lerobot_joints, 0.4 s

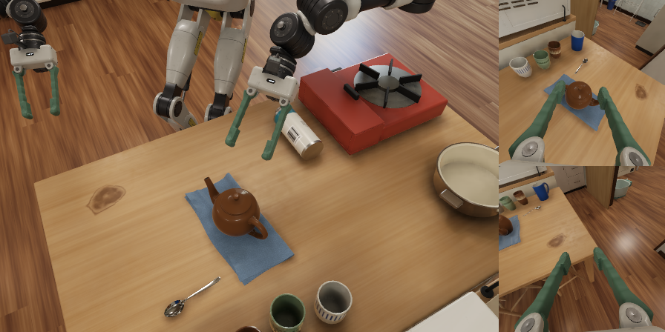R joints 87 52 -61 127 -43 -46 -82, 632 -168 873, 72 39 -57, 47 -88 0, 50. L joints 98 77 -63 128 -46 -34 -68, 646 389 939, 79 -13 -59, -17 -98 -1, 70. Torso joints 317. Camera 1180 557 1559, -60 -19 -78, -30 95 0
{"right_j1.pos": 86.6, "right_j2.pos": 51.6, "right_j3.pos": -61.0, "right_j4.pos": 127.4, "right_j5.pos": -42.8, "right_j6.pos": -46.4, "right_j7.pos": -81.5, "right_grip.pos": 40, "left_j1.pos": 98.5, "left_j2.pos": 76.6, "left_j3.pos": -63.2, "left_j4.pos": 127.7, "left_j5.pos": -46.3, "left_j6.pos": -34.2, "left_j7.pos": -67.7, "left_grip.pos": 57, "t1.pos": 316.8}

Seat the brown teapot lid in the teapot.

{"right_j1.pos": 86.7, "right_j2.pos": 51.5, "right_j3.pos": -61.0, "right_j4.pos": 127.4, "right_j5.pos": -42.9, "right_j6.pos": -46.4, "right_j7.pos": -81.5, "right_grip.pos": 40, "left_j1.pos": 100.5, "left_j2.pos": 78.3, "left_j3.pos": -61.6, "left_j4.pos": 130.3, "left_j5.pos": -50.9, "left_j6.pos": -32.2, "left_j7.pos": -63.6, "left_grip.pos": 57, "t1.pos": 316.7}
